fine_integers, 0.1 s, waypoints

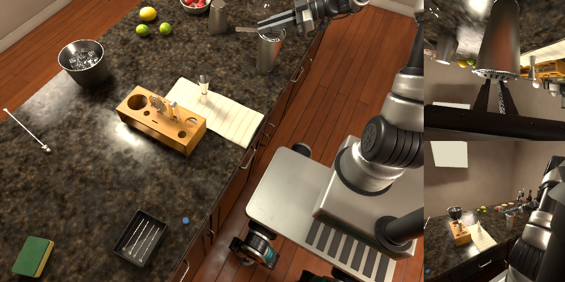R 495 -307 1132, 81 40 -42, -44 90 0, 20. Camera 219 500 1782, 26 -43 -86, -86 -51 0
49485,-30717,113207,-4612,19651,2901,1995

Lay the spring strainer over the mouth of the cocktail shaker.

49486,-30713,113105,-4738,19742,2876,4638
